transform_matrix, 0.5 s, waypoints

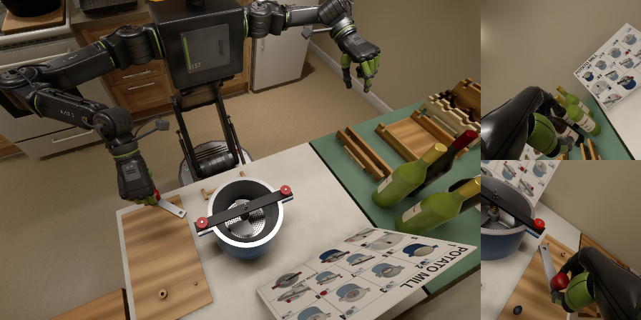R 493 -308 180, 1 3 -100, 100 -8 0, 12, tips 15 26 124, 15 63 125, 7 45 63, -10 42 56, -22 41 51. L 475 323 339, 45 11 -89, -89 3 -45, 31, tips 15 -15 124, 16 -78 126, 6 -43 74, -10 -40 66, -21 -39 60. Base. Camera 849 -214 759, -53 24 -81, 41 91 0
right matrix: 0.083 0.997 0.005 0.493 0.996 -0.083 0.031 -0.308 0.031 0.003 -1.000 0.180; gripper: 0.012; thumb: 0.015 0.026 0.124; index: 0.015 0.063 0.125; middle: 0.007 0.045 0.063; ring: -0.010 0.042 0.056; little: -0.022 0.041 0.051
left matrix: 0.023 -0.893 0.449 0.475 -0.994 0.028 0.107 0.323 -0.108 -0.448 -0.887 0.339; gripper: 0.031; thumb: 0.015 -0.015 0.124; index: 0.016 -0.078 0.126; middle: 0.006 -0.043 0.074; ring: -0.010 -0.040 0.066; little: -0.021 -0.039 0.060
base: 0.000 0.000 0.000

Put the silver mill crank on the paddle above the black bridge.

right matrix: -0.366 0.931 0.009 0.539 0.929 0.365 0.062 -0.235 0.054 0.031 -0.998 0.233; gripper: 0.000; thumb: 0.016 0.041 0.120; index: 0.017 0.049 0.121; ring: -0.011 0.042 0.056; little: -0.021 0.041 0.051
left matrix: 0.021 -0.893 0.449 0.475 -0.994 0.030 0.105 0.323 -0.107 -0.449 -0.887 0.339; ring: -0.010 -0.041 0.066; little: -0.021 -0.039 0.059
